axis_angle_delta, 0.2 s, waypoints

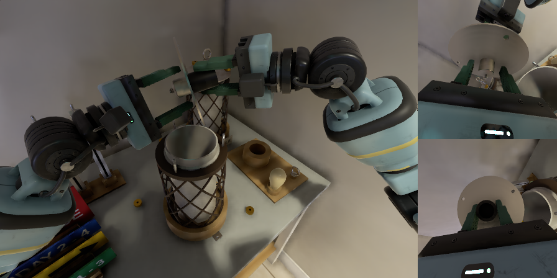R 535 -88 1192, 52 82 -23, 0 -26 -96, 38. L 527 -39 1179, 47 -88 10, -26 -25 -93, 58. Base. Head -12 41. Camera 180 -19 1357, 74 -16 -66, -21 -98 0

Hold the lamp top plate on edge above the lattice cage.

right position: -0.1 0.0 0.1; rotation: 0.97 -0.23 0.09 0.2; gripper: 2.8
left position: 0.2 -0.3 0.1; rotation: -0.35 -0.28 0.90 0.1
base: 0.0 0.0 0.0
